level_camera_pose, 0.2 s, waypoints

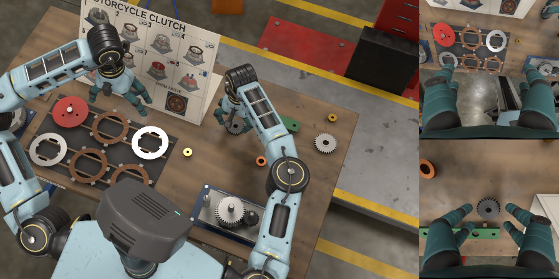R 92 1412 760, -1 100 -1, -93 -1 36, 54, tips 18 -35 131, 19 35 131, -19 35 131, -19 -35 131. L -205 1159 682, 0 100 0, 96 0 -29, 112, tips 19 66 131, 19 -66 131, -19 -66 131, -19 66 131. Base. Camera 1466, 1 90 44, 100 -1 0
R523853440499600499407499536054t500500500i500500500m500500500r500500500 L449790420500600500596500471112t500500500i500500500m500500500r500500500 B500500500

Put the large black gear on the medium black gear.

R523853441499600500407499537055
